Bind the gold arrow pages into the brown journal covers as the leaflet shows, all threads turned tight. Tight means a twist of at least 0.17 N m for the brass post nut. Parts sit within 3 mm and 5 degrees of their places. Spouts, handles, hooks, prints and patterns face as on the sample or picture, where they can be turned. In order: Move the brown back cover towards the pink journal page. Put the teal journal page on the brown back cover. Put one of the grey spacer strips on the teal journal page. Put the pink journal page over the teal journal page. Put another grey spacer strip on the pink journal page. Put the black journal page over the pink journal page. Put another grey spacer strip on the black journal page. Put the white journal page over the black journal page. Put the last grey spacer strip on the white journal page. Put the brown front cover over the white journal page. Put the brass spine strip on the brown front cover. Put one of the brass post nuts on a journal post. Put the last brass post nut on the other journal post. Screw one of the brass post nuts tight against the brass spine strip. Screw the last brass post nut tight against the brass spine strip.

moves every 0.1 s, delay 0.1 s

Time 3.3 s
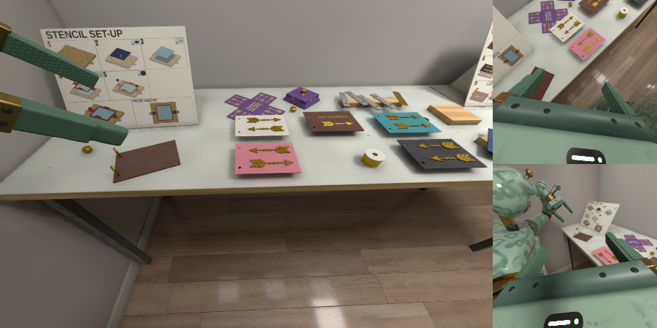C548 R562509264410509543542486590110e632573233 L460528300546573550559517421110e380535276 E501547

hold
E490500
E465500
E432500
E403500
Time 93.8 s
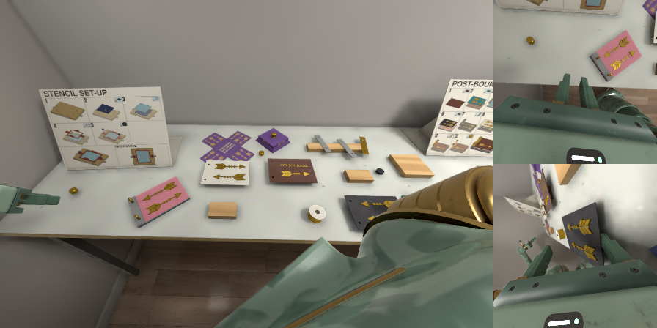C548 R621621316415546525547588498066e629555258 L384595309509588547598500481019e377556211 E466547

R500500500500500500460
R500500500500500500460
R500499500500500500480
hold
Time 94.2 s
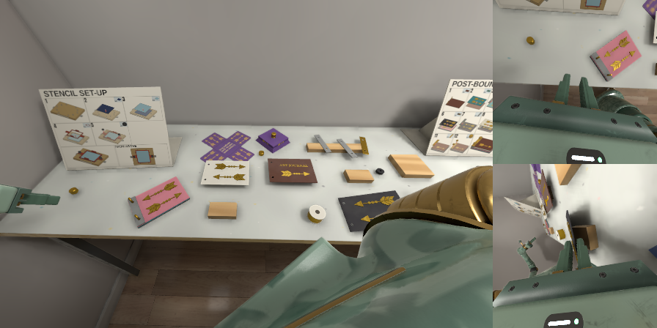C548 R621621316415546525547588498000e629555258 L384595309509588547598500481019e377556211 E466547

hold
hold
hold
R503490499
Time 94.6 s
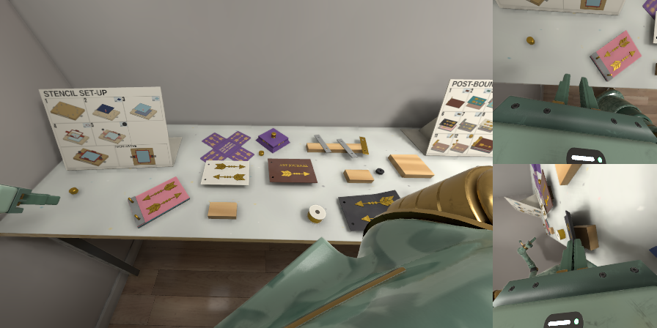C548 R621621316415546525547588498001e629555258 L384595309509588547598500481019e377556211 E466547

R504479499
R497468501500499501500
R485461503500498502500
R470465505499496502500
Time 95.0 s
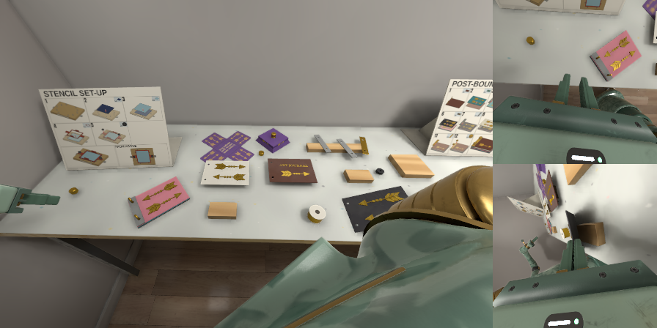C548 R620611317414545524546589498002e629547254 L384595309509588547598500481019e377556211 E466547

R458474507499495502500e499489487
R450485508499494503500e499498493
R447493509500494503500
R446498509500494503500
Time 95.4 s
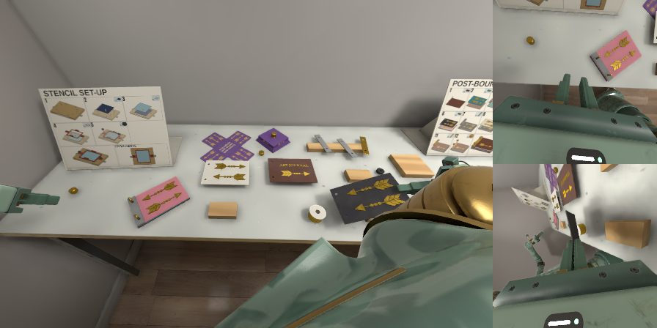C548 R602601320412543517544590501002e629543251 L384595308509588547598500481019e377556211 E466547

R447501509499494503500
R447503509499494503500
R446503509499494503500e500514518
R446503509499494503500e500513521
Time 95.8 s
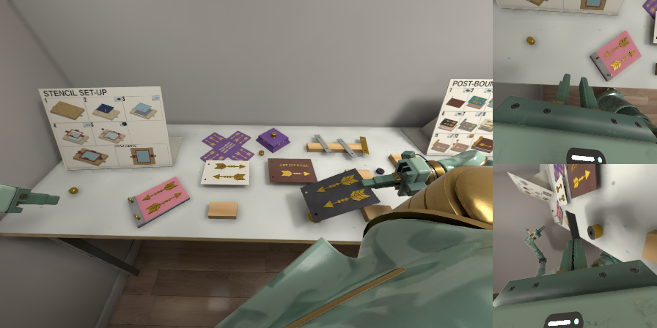C548 R579602325409540508540591503002e630547257 L384595308509588547598500481019e377556211 E466547

R447502510500494503500e500513527
R447502510500494503500
R447503509499494502500
R447503509499494502500
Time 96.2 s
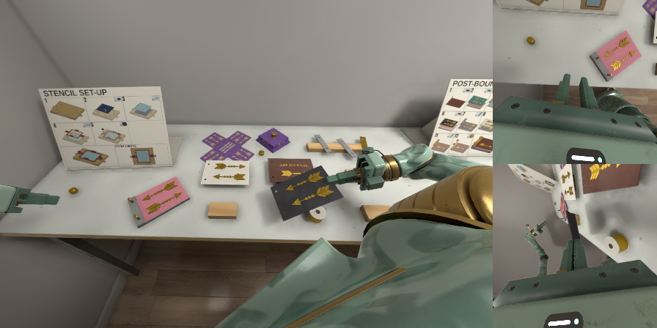C548 R556603329407536500536593506002e629552271 L384595308509588547598500481019e377556211 E466547

R448503510499494502500
R448503510500494502500e487498552
R448503510500495502500e480488561
R448503510499495503500e472479567
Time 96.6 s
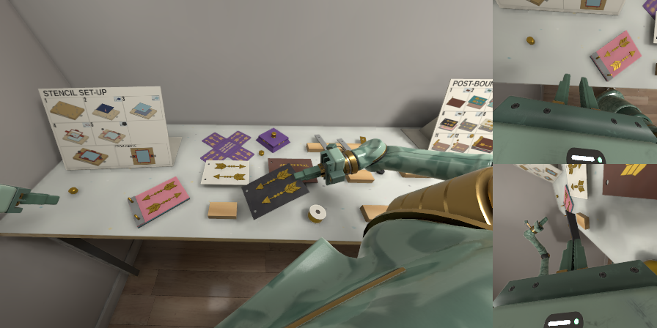C548 R534604333406532490532595508002e624550293 L384594308509588547598500481019e377556211 E466547

R448503510499494502500
R448505511500494501500
R447505511500495502500e451489554
R447504510500495502500e455506540
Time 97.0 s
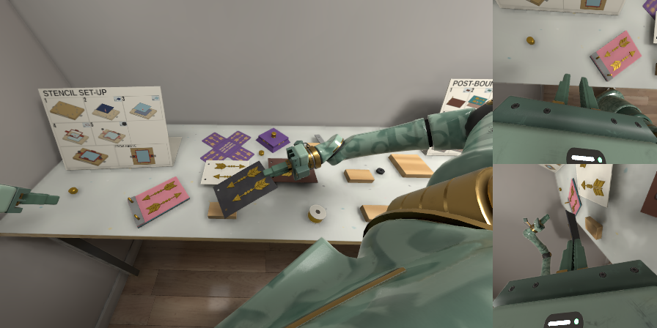C548 R511605338406529481528596509002e605542321 L384595308509588547598500481019e377556211 E466547

R447504509499494503500e458514531
R447503510500494503500e456518527
R447503510500495503500
R447503511500495502500
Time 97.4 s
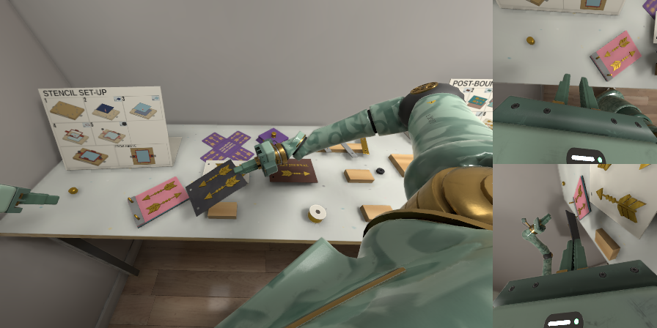C548 R488607342407525472523597510002e586548333 L384595308509588547598500481019e377556211 E466547

R447503511500494502500
R447503511500494502500
R447503510500495502500
R450504509500495502500
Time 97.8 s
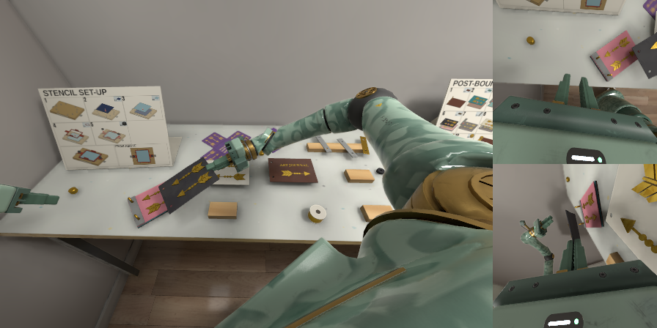C548 R466608347409521464518598511002e563554339 L384595308509588547598500481019e377556211 E466547

R456506506500496502500
R468508500
R481510496
R492507497
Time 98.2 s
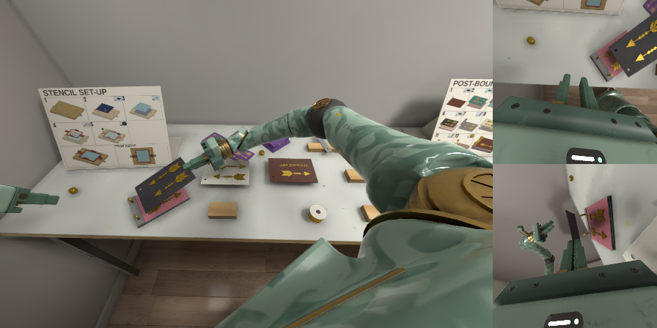C548 R450611348411519459516598511002e548560338 L384595308509588547598500481019e377556211 E466547

hold
hold
R500499500
hold
hold
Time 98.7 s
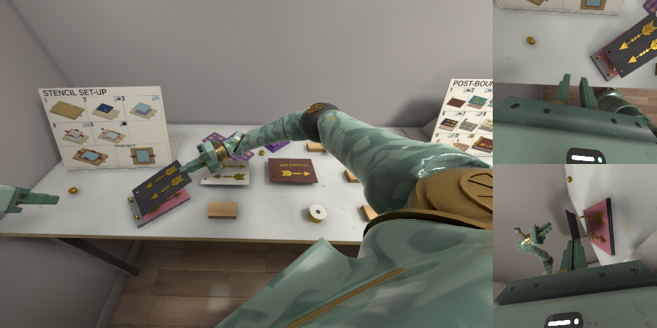C548 R448612348410519460516598511002e547560338 L384595308509588547598500481019e377556211 E466547

hold
R494501498500500501500
R487503496499500502500
R486505493e485506496
R489507492499500501500e489505496
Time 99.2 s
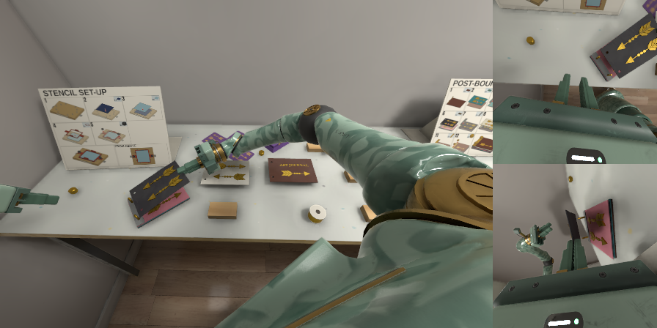C548 R445613347410517459514598510002e543563337 L384595308509588547598500481019e377556211 E466547

R493505494
R496505496
R498503498
R499504499
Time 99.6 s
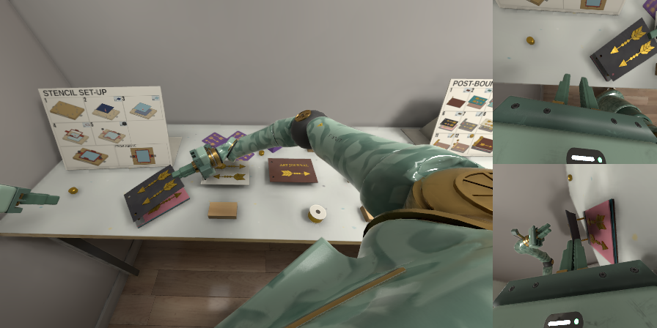C548 R442616344410516459513599510002e541565336 L384595308509588547598500481019e377556211 E466547

R500504499
R500504499
hold
hold
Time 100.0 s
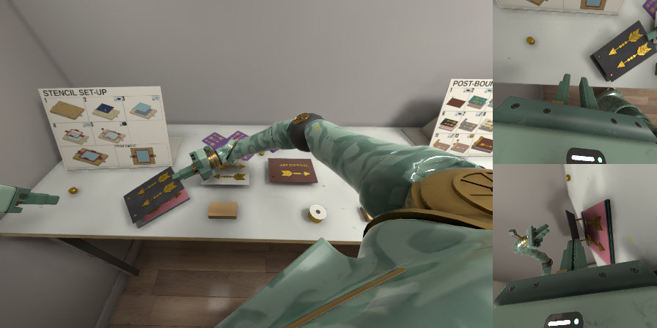C548 R442618344410516459514599510002e540566335 L384595308509588547598500481019e377556211 E466547

hold
R500500500
R500501500
hold
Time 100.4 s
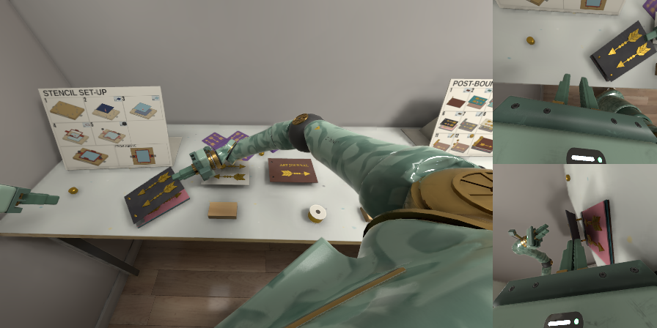C548 R442618344410516459514599510002e540566335 L384595308509588547598500481019e377556211 E466547

hold
hold
R500497499503501497500
R500494499506501493500
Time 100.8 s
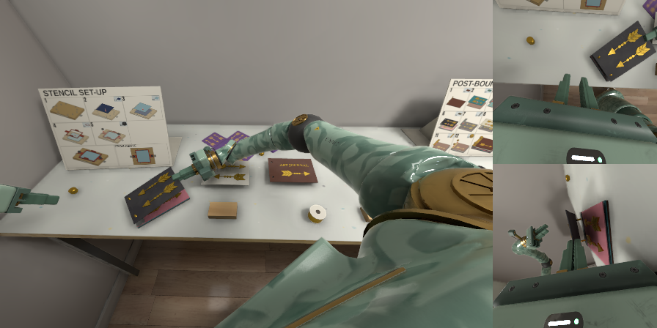C548 R442618344410517460514598510002e540565336 L384595308509588547598500481019e377556211 E466547

R500493498506501491500
R499495498506500492500
R498496498506499493500
R498496498505500494511
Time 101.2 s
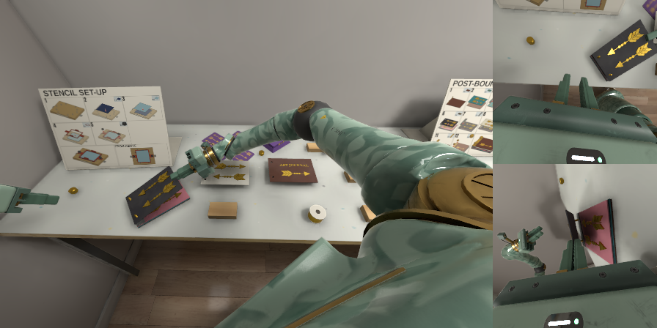C548 R441616344413531463526595519002e542556339 L384595308509588547598500481019e377556211 E466547

R499497498503500496500
hold
hold
hold
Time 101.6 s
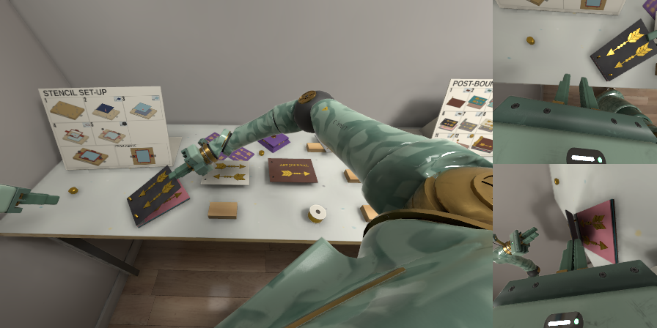C548 R440615343414536464530593522003e541554339 L384595308509588547598500481019e377556211 E466547

hold
R500499499500500500534
hold
R499499499
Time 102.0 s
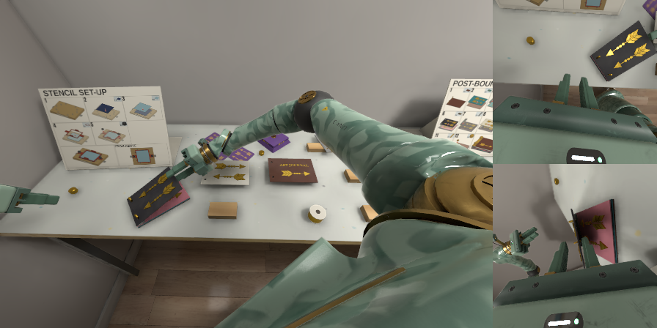C548 R440615343414536464530593522047e541554339 L384595308509588547598500481019e377556211 E466547

hold
R500500500500500500534
R500500500
R500500499500500500527
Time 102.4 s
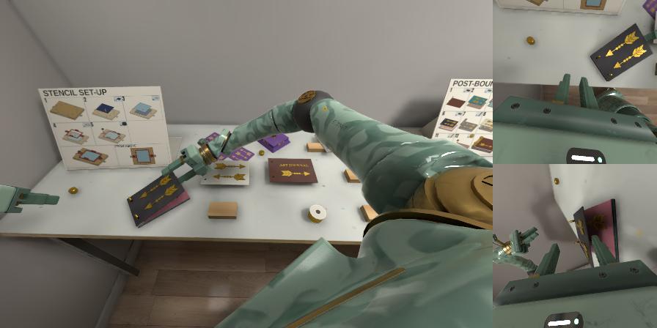C548 R440615343414536464530593522081e541554339 L384595308509588547598500481019e377556211 E466547

hold
hold
hold
hold
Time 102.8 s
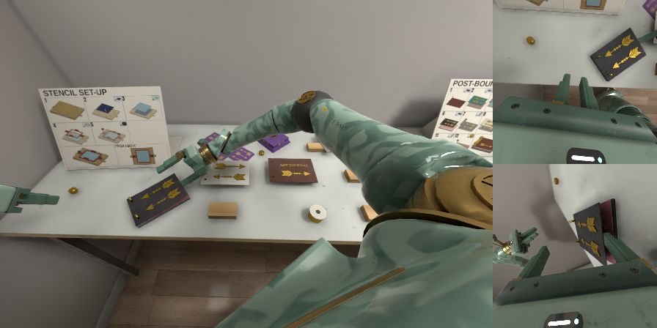C548 R440615343414536464530593522104e541554339 L384595308509588547598500481019e377556211 E466547

hold
R506496504
R512492509
R516486512
R519482512
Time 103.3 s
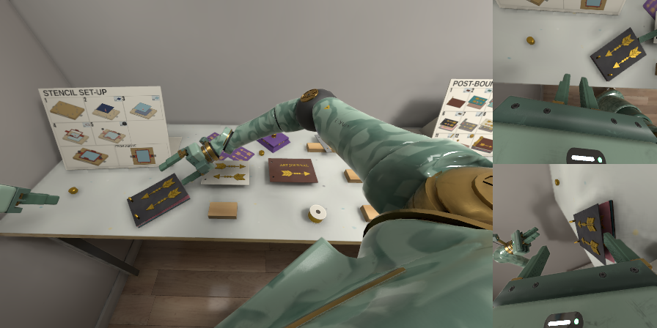C548 R443613345414537464530593522104e545551340 L384595308509588547598500481019e377556211 E466547

R528482513501501497500
R538486515503503493495
R548493516505504490500
R554500516505504488490e540478498
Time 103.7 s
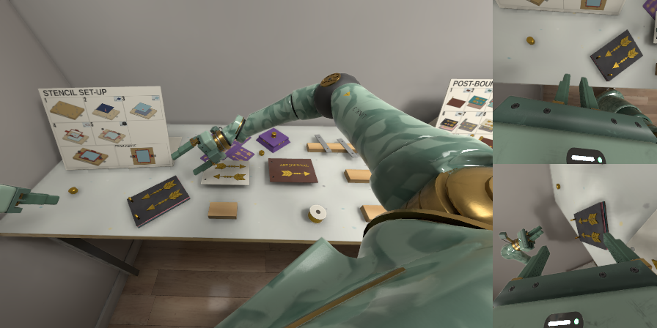C548 R456606351416543468537590523099e558541341 L384595308509588547598500481019e377556211 E466547

R555504517505504487500e543485494
R555505517506504487494e541489492
R556504517506504487500e538488490
R556504517506505487494e537490488
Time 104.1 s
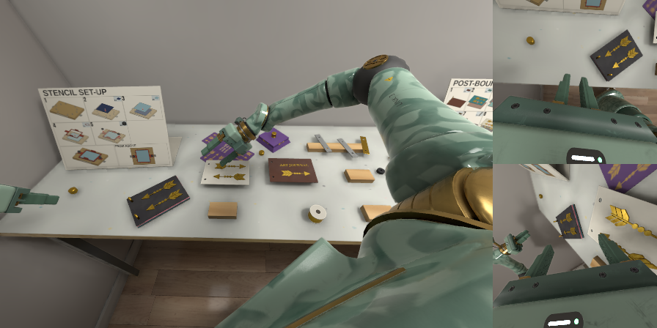C548 R480608358423560477554580527086e576535338 L384595308509588547598500481019e377556211 E466547

R556503517506505487500e537495486
R556504518506504487493e536500484
R556504518506504487500e534503483
R557503517506505487493e532505482
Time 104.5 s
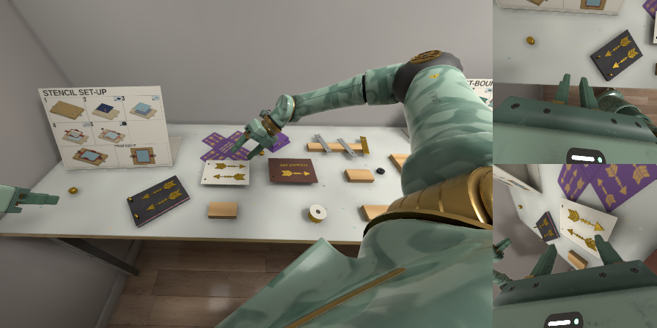C548 R504609366434574488569566529073e591535331 L384595308509588547598500481019e377556211 E466547

R557503517506505487500e530508481
R556503518506505487494e526508482
R557504518506505487500e523510481
R557502519506505487493
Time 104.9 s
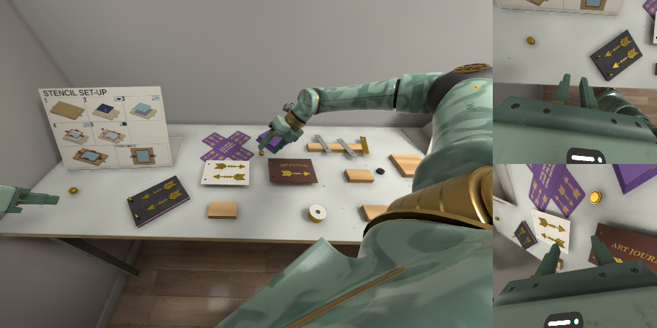C548 R528610372448586499582550528060e603538322 L384595308509588547598500481019e377556211 E466547

R558502518506505486500
R557502518506505486494
R557502518506505487500
R558502518506505487494
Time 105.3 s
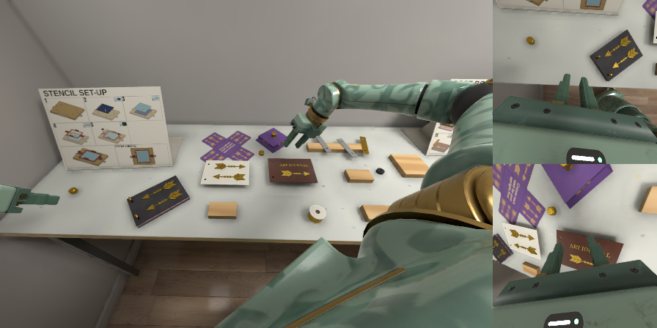C548 R552612380466594510592531525047e610540316 L384595308509588547598500481019e377556211 E466547

R558503518506505487500
R558505518506505487500
R554508517505504488500
R548512514505504489500
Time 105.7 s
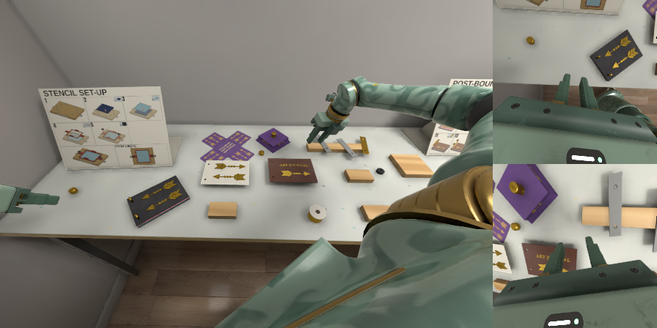C548 R577614387484597519597512520041e613541312 L384595308509588547598500481019e377556211 E466547

R536512511504503491500
R524511507503502494497
R512506504
hold
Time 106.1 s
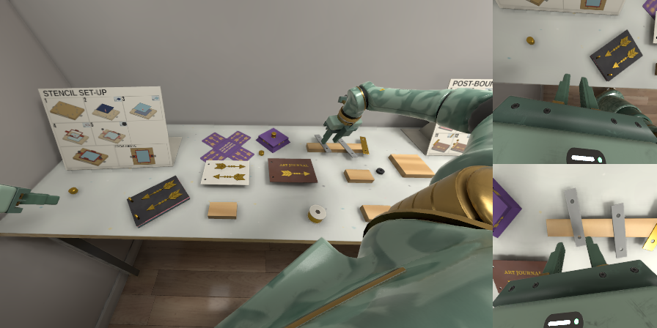C548 R590618390495597524599501516038e613542312 L384595308509588547598500481019e377556211 E466547

R500499500500500499500
hold
hold
hold
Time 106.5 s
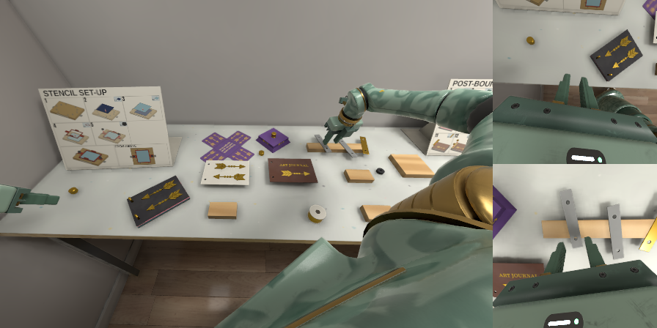C548 R590619391496597524599500516038e613541312 L384595308509588547598500481019e377556211 E466547

hold
hold
R499500499
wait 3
R501506498500501500500
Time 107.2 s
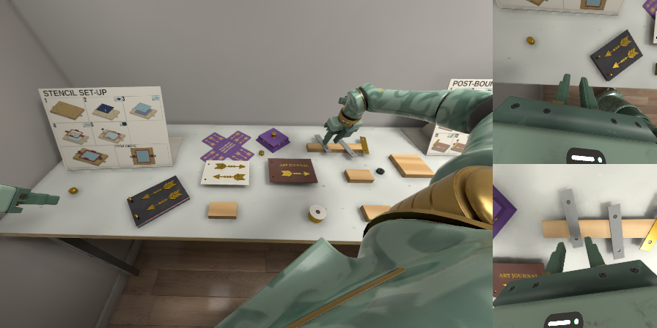C548 R590619390496597524599500516038e613541312 L384595308509588547598500481019e377556211 E466547

R501513497
R501517497
R501517497
R501514498
